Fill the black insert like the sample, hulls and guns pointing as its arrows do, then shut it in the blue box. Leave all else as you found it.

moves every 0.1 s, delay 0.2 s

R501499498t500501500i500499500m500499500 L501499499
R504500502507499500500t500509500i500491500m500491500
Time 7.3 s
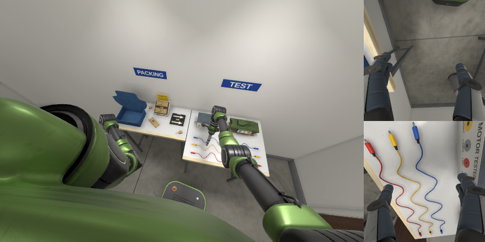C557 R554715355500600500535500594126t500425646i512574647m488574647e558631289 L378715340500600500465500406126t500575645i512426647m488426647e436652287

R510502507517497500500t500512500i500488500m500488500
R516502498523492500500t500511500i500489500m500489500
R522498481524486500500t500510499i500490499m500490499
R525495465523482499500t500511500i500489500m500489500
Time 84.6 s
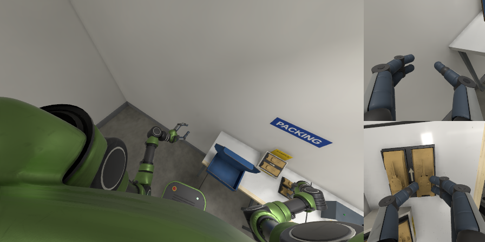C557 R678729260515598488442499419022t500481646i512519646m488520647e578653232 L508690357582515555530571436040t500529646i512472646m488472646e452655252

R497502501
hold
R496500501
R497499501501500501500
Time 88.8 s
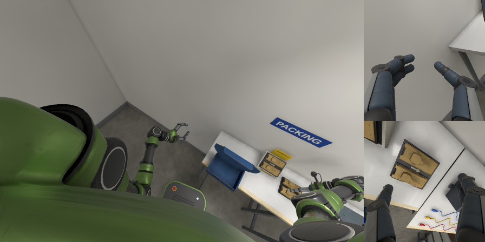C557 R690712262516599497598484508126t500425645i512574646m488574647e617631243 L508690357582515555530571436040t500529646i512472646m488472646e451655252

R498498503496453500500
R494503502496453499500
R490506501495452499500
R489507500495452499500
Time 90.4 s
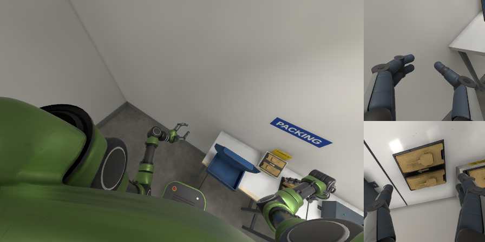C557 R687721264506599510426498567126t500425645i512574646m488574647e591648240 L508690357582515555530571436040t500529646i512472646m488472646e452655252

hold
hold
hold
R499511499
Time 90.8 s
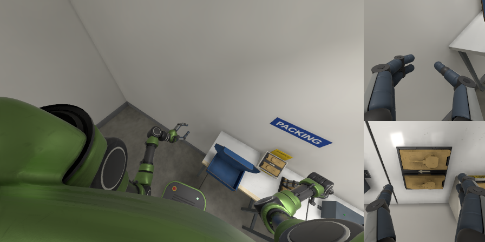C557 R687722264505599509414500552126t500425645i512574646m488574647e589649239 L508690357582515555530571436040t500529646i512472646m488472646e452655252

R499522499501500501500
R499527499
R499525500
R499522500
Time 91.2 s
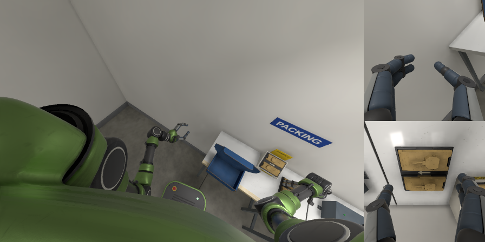C557 R687726264505599509414499552126t500425645i512574646m488574647e590649239 L508690357582515555530571436040t500529646i512472646m488472646e452655252

R499519500
R499511500
hold
hold
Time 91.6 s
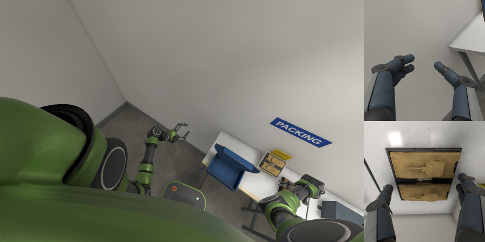C557 R687734264504599510414499552126t500425645i512574646m488574647e593647240 L508690357582515555530571436040t500529646i512472646m488472646e451655252

hold
Rt500505500i500495500m500496499
R499499499t500506500
Ri500495500m500496499
Rt500505500i500495500m500495500
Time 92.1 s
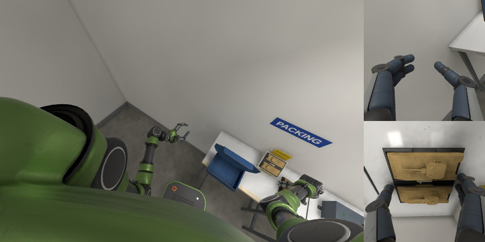C557 R687736264505599510414499552126t500427645i512571647m488571647e594647241 L508690357582515555530571436040t500529646i512472646m488472646e452655252

Rt500502500i500499500m500494500
Rt500500501m500494500
Rt500503501i500497501m500499500
Rt500509503i500494502m500497502
Rt500514502i500491502m500494502
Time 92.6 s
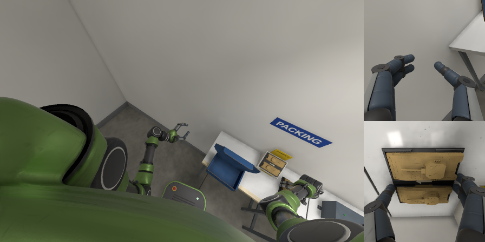C557 R687736264505599510414499552120t500430645i512569646m488565646e594647241 L508690357582515555530571436040t500529646i512472646m488472646e452655252

Rt500514503i500489503m500490503
hold
hold
R498489498i500488502
R495478496
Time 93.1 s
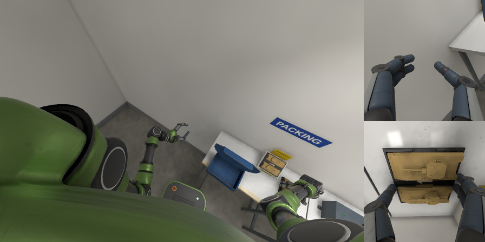C557 R687736264504599510414499552117t500433646i512568647m488566647e594647241 L508690357582515555530571436040t500529646i512472646m488472646e452655252

R487466491
R476459485
R466458480t500511502i500492502m500492501
R459460477
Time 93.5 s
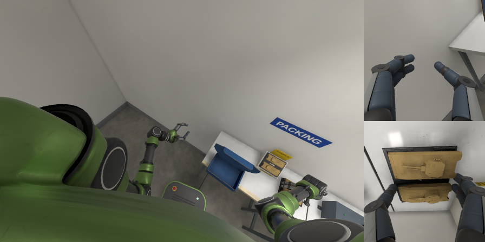C557 R684728262505599510414499552113t500435646i512565647m488564648e589649239 L508690357582515555530571436040t500529646i512472646m488472646e451655252

R462469480t500507500i500494501m500495500
R476481487t500492497i500505498m500505498
Rt500496497i500501498m500501498
Rt500498498i500501498m500500498
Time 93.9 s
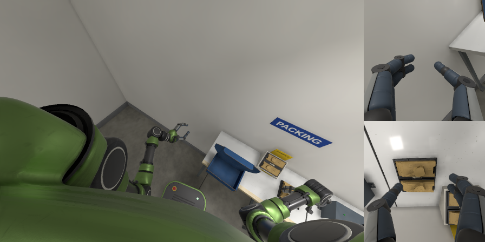C557 R672715256505599510414499552093t500446648i512557649m488556648e574654233 L508690357582515555530571436040t500529646i512472646m488472646e452655252

Rt500503499i500498499
Rt500505500i500496500m500496500
Rt500505500i500495500m500495500
Rt500505500i500495500m500494500
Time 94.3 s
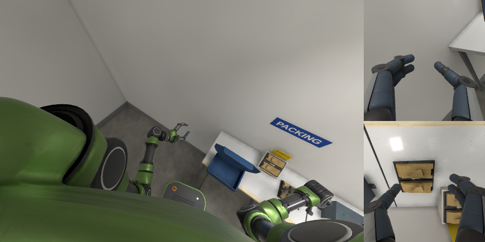C557 R671715255505599510414499552097t500443645i512558647m488556646e571655232 L508690357582515555530571436040t500529646i512472646m488472646e451655252

Rt500505500i500495500m500495500
Rt500505500i500495500m500495500
R499499500t500495500i500503500m500505500
R499495500t500485500i500513500m500514500
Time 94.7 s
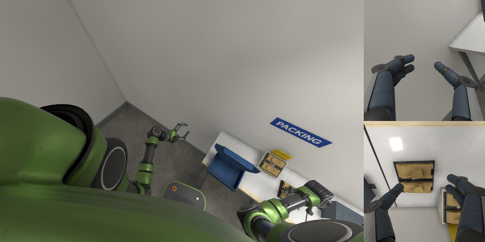C557 R671714255505599510414499552086t500449645i512552647m488550646e572655232 L508690357582515555530571436040t500529646i512472646m488472646e452655252

R499492499t500477500i500519500m500522500
R499492499t500483500i500514500m500515500
Rt500489500i500511500m500511500
Ri500505500
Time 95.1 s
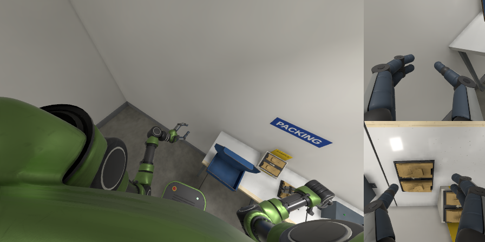C557 R671713255505599510414499552117t500432646i512566647m488566647e571655232 L508690357582515555530571436040t500529646i512472646m488472646e452655252

hold
hold
R508509501499501502500t500499500i500501500m500501500
R516519503498502504500
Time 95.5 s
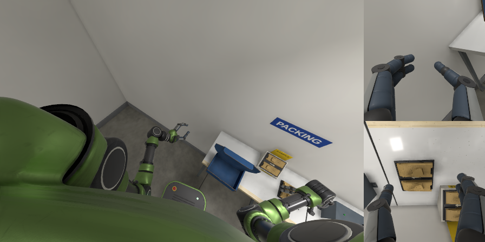C557 R671712255505599510414499552126t500425646i512573647m488573647e571655232 L508690357582515555530571436040t500529646i512472646m488472646e452655252

R525528505496504506500
R528532506496504507500
R524531505497504506500
R517528504498503504500
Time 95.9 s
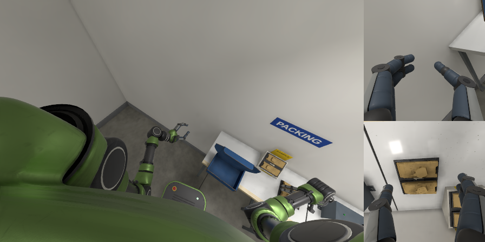C557 R677720256499600507416496554126t500424646i512574647m488574647e579653234 L509690357582515555530571436040t500529646i512472646m488472646e452655252

R508523502
R503519500
R499516500
R499515499
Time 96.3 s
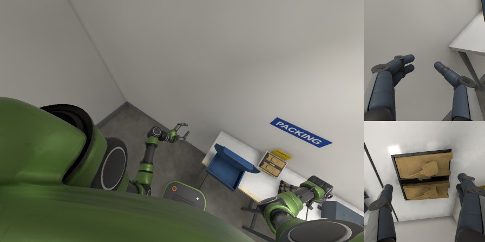C557 R683730258495600504418493557126t500424646i512574647m488574647e592648239 L508690357582515555530571436040t500529646i512472646m488472646e451655252

R499510500
hold
R499500500500500500500
hold
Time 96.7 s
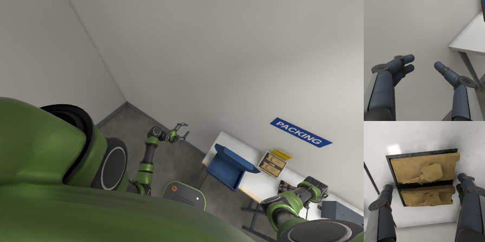C557 R683735258495600504418493557126t500424646i512574647m488574647e595647240 L508690357582515555530571436040t500529646i512472646m488472646e452655252

hold
R499499499t500505500i500495500m500495500
hold
hold
Rt500504499i500496499m500496499
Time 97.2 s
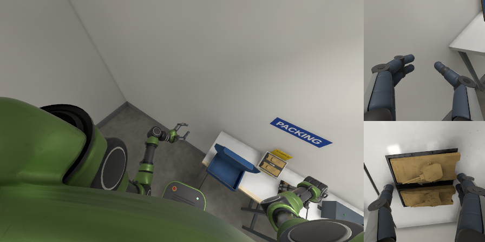C557 R683735258495600504418493557126t500427646i512571647m488571647e595647240 L508690357582515555530571436040t500529646i512472646m488472646e452655252

Rt500504500i500496500m500496500
Rt500502500i500500499m500500499
Rt500504501i500497501m500497501
hold
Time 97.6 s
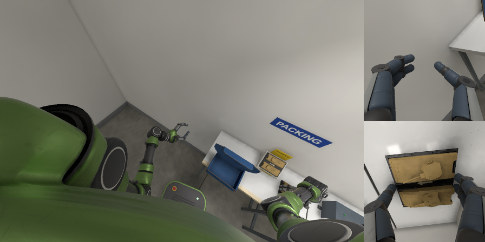C557 R683735258495600504418493557117t500432646i512566647m488566647e595647240 L508690357582515555530571436040t500529646i512472646m488472646e451655252

Rt500501500i500499500m500498500
Rt500502500i500498500m500498500
hold
Ri500497501m500498501
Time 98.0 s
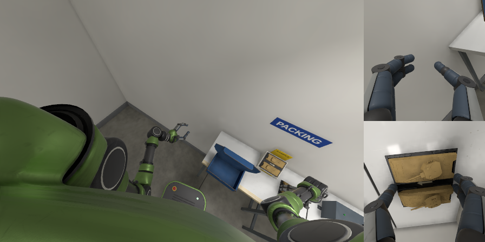C557 R683735258495600504418493557115t500434646i512565647m488565647e595647240 L508690357582515555530571436040t500529646i512472646m488472646e452655252

Rt500499500i500501500m500501500
Ri500501500
Rt500492499i500508499m500508499
Rt500491499i500507500
Rt500494500m500505500
Rt500499500
hold
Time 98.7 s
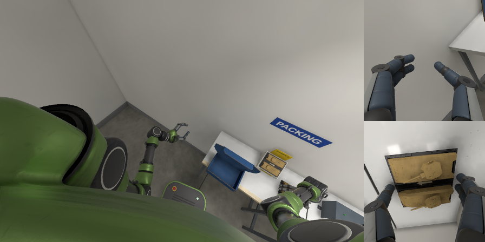C557 R683735258495600504418493557126t500426645i512572646m488572646e595647240 L508690357582515555530571436040t500529646i512472646m488472646e452655252

Ri500499500
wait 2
R499486499t500509500i500492500m500492500
R498474500t500513500i500488500m500488500
R491468505t500512500i500489500m500489500
R481472511t500512500i500489500m500489500
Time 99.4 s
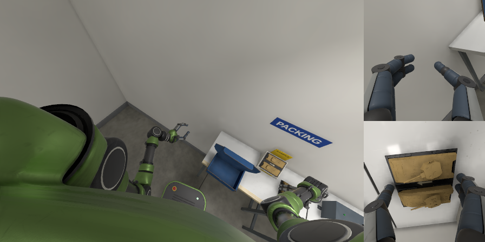C557 R683734258495600504418493557125t500429645i512570647m488570647e595647240 L508690357582515555530571436040t500529646i512472646m488472646e451655252

R470483519t500512500i500489500m500489500
R463493524t500510500i500489500m500489500
R460500527t500503500i500498500m500499500
R461503526t500502500i500499500m500499500
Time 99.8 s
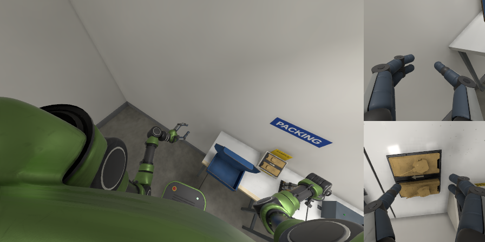C557 R678724261495600504418493557094t500445646i512555647m488555647e587650239 L508690357582515555530571436040t500529646i512472646m488472646e452655252

R470508520t500502500i500499500m500499500
R481513512t500504500i500497500m500496500
R491515505t500501500i500501500m500501500
R496515501t500504500i500498500m500498500
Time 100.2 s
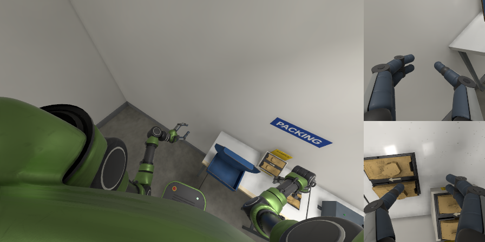C557 R665726270495600504418494557085t500450646i512551647m488551647e578653238 L508690357582515555530571436040t500529646i512472646m488472646e452655252

R499513500t500499500
R500509500
R500506499
R499503499
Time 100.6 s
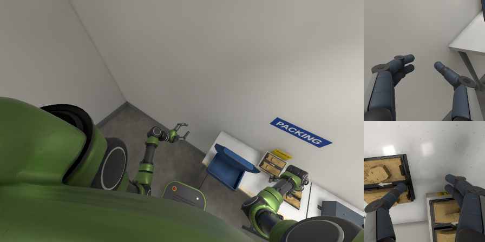C557 R663731271495600504418493557080t500453646i512549647m488549647e578653239 L508690357582515555530571436040t500529646i512472646m488472646e452655252

R500502500
R500500501
R501499502
hold
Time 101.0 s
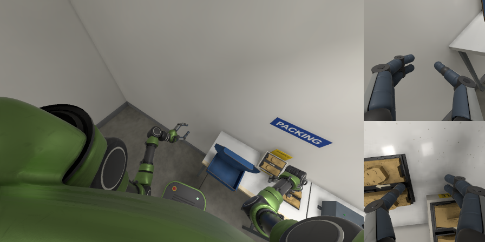C557 R663733271495600504418493557081t500451646i512548647m488548647e579652239 L508690357582515555530571436040t500529646i512472646m488472646e452655252

R500499501
hold
R498499498
R498499497
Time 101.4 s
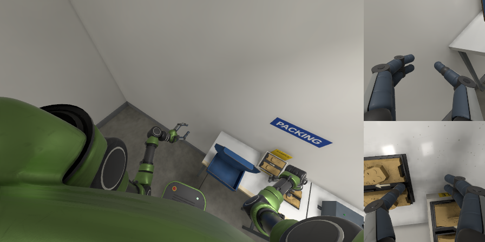C557 R664733272495600504418493557081t500451646i512548647m488548647e579652240 L508690357582515555530571436040t500529646i512472646m488472646e452655252

R498499497
hold
hold
hold
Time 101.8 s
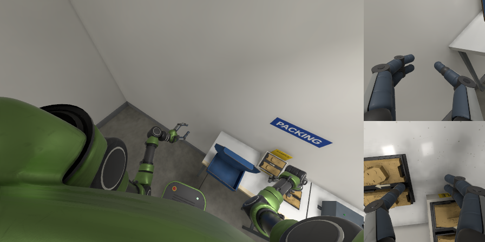C557 R663733272495600504418493557081t500451646i512548647m488548647e579652239 L508690357582515555530571436040t500529646i512472646m488472646e452655252

R499490499t500508500i500492500m500492500
R499481499t500512500i500489500m500489500
R500471497500503500500t500512500i500489500m500489500
R501468495500508501500t500511500i500488500m500488500
R503474494501522502500t500503500i500498500m500498500
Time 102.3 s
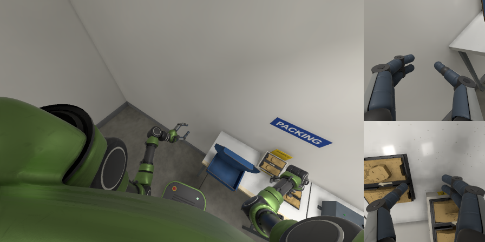C557 R663729271495600504418493557065t500459646i512541647m488541647e578653239 L508690357582515555530571436040t500529646i512472646m488472646e452655252

R504485493502535503500t500504499i500497499m500497499
R505493492502545503500t500501500
R504497492502549503500t500504499i500496499m500496499
R504498491502550503500t500502500i500497500m500497500
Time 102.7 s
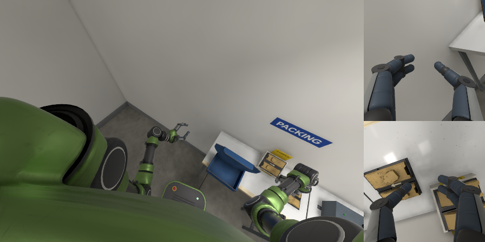C557 R665721270494600508438490578052t500466645i512535647m488535647e580652239 L508690357582515555530571436040t500529646i512472646m488472646e452655252

R503498491503550503500t500502500i500498500m500498500
R503498491503549504500t500503500i500498500m500498500
R503497491503549504500t500501500i500499500m500499500
R505497492503549503500t500499500
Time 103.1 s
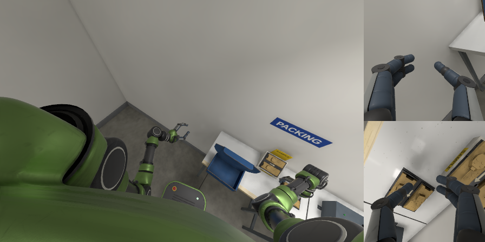C557 R666721267497599514494486599047t500468645i512532646m488532646e588649241 L508690357582515555530571436040t500529646i512472646m488472646e451655252

R505498492504549501500
R508498493506549499500
R508499493507549497500
R509498493508549496500
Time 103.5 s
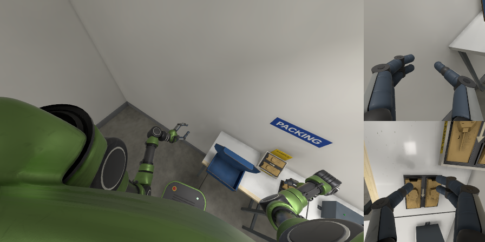C557 R668720265504598518551482584046t500468645i512531646m488531646e594647241 L508690357582515555530571436040t500529646i512472646m488472646e451655252

R507498492508549498500
R504498492507549501500
R502498492506549505500
R500497491505549508500
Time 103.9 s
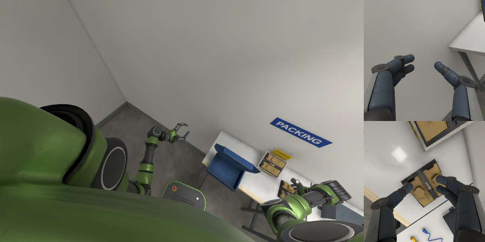C557 R672720263519596520588474540046t500468645i512531646m488531646e594647237 L508690357582515555530571436040t500529646i512472646m488472646e452655252

R498497491505548511500
R498497491504548512500
R498497491504548511500
R500497491503549508500
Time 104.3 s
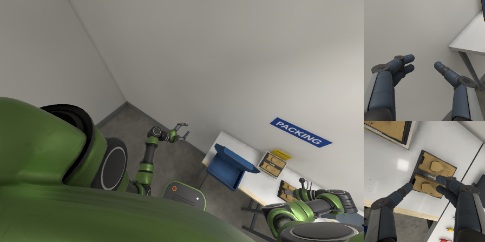C557 R672720260520597514597483482046t500468645i512531646m488531646e594648234 L508690357582515555530571436040t500529646i512472646m488472646e452655252

R501498491503550505500
R502498492503550504500
R503498493503550503500
R503498493503549503500
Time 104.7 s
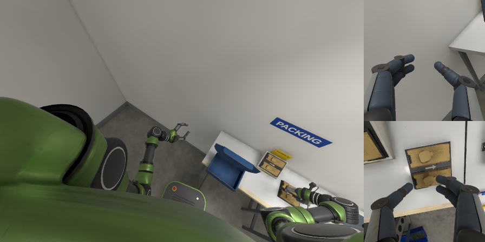C557 R673719257517598507571493430046t500468645i512531646m488531646e592649231 L508690357582515555530571436040t500529646i512472646m488472646e451655252

R503500493503549503500
R502503495503550503500
R501505497503549502500
R500505499503543502500
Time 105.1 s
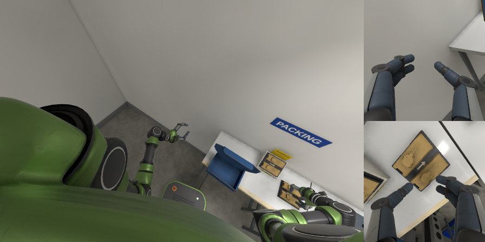C557 R674719254514599500519497402046t500468645i512531646m488531646e585651229 L508690357582515555530571436040t500529646i512472646m488472646e452655252

R499505499502535501500
R499503499502522501500
R498501499501511500500
hold
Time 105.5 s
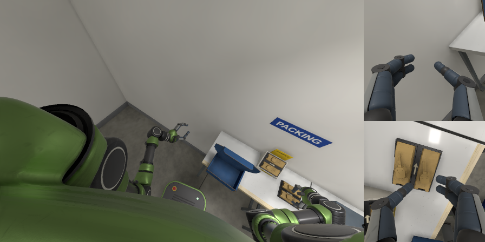C557 R675721254511599497469500405046t500468645i512531646m488531646e579653229 L508690357582515555530571436040t500529646i512472646m488472646e452655252

R499499500
hold
R499500500
R499508499
R498515499
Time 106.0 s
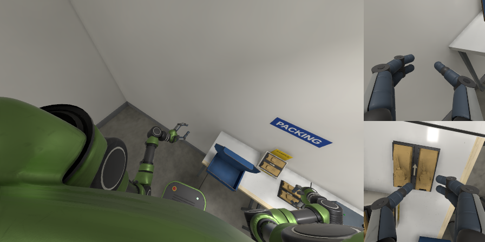C557 R675721254511599497464501407046t500468645i512531646m488531646e577654229 L508690357582515555530571436040t500529646i512472646m488472646e452655252

R498518499499500500500
R499517500
R499515500
R499513500
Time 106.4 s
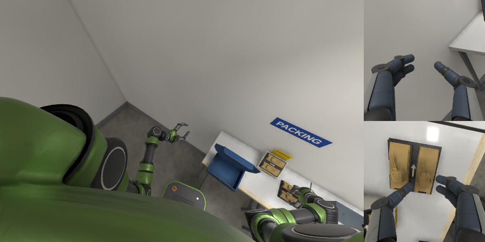C557 R674726254510599496464500407046t500468645i512531646m488531646e578653229 L508690357582515555530571436040t500529646i512472646m488472646e452655252

R499508499
hold
R499501499
hold
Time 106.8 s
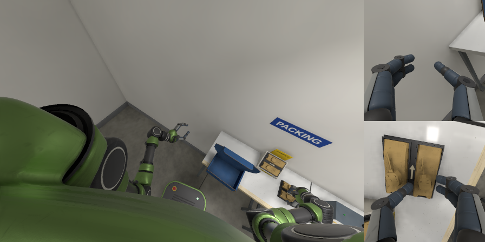C557 R674731254510599496464500407046t500468645i512531646m488531646e579653230 L508690357582515555530571436040t500529646i512472646m488472646e452655252

hold
Rt500503500i500497500m500497500
Rt500504500i500496500m500496500
Rt500504500m500496500
Rt500504500i500496500m500496500
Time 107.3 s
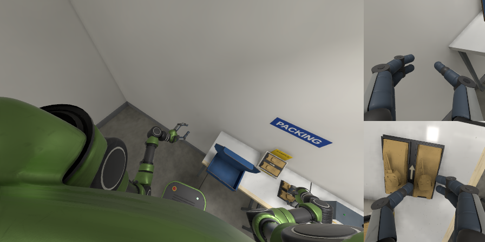C557 R675731254510599496464500407044t500469645i512530646m488530646e579653230 L508690357582515555530571436040t500529646i512472646m488472646e452655252

Rt500504500i500496500m500496500
Rt500504500i500496500m500496500
Rt500504500i500496500m500496500
Rt500504500i500496500m500496500
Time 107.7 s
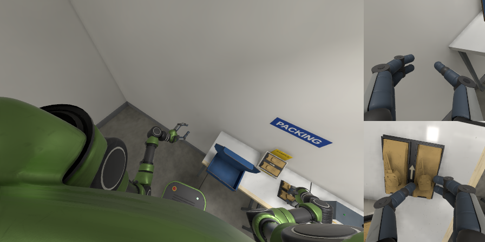C557 R675731254510599496464500407035t500474645i512525646m488525646e579653230 L508690357582515555530571436040t500529646i512472646m488472646e452655252

Rt500504500i500496500m500496500
Rt500504500i500496500m500496500
Rt500504501i500496501m500496501
Rt500504500m500496500
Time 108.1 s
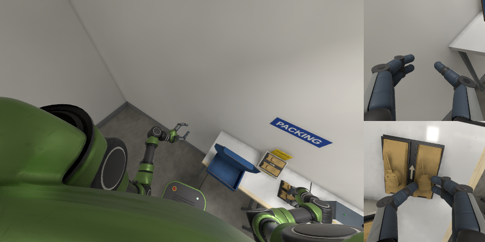C557 R674731254510599496464500407026t500479645i512521646m488521646e579653230 L508690357582515555530571436040t500529646i512472646m488472646e452655252

Rt500499500i500501500m500496500
Rt500502499i500498499m500499499
Rt500505498i500496498m500497499
Rt500507498i500495499
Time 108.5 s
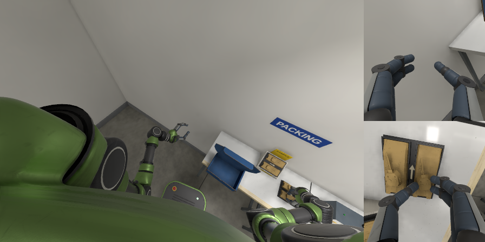C557 R675731254510599496464500407023t500480646i512520647m488518647e579653230 L508690357582515555530571436040t500529646i512472646m488472646e452655252

Rt500505499i500496499
hold
hold
R499499500500508500500
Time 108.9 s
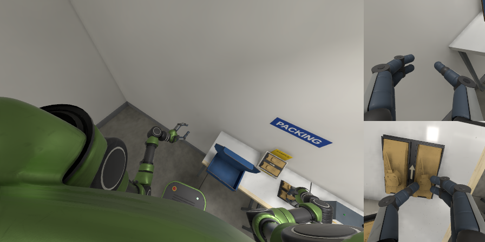C557 R675731254510599496464500407021t500481645i512520647m488518646e579653230 L508690357582515555530571436040t500529646i512472646m488472646e452655252

R499499501500515500500i500495499
R499498501500520500500
R500498502499520500500
R499498502499515499500t500505499
